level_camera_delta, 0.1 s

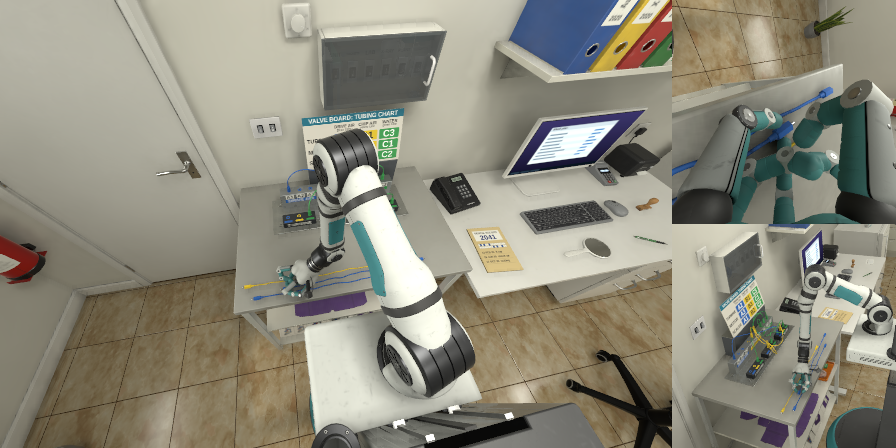R -176 873 346, -65 71 -25, -54 -21 81, 26, tips 0 -17 145, 26 -8 108, 16 21 108, -11 16 147, 20 7 93. Base. Camera 1732, 0 81 59, 100 0 0

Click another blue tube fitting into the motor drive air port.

R500500500500500500483t500513499i500500500m500500500r508488495l499500501 B500500500
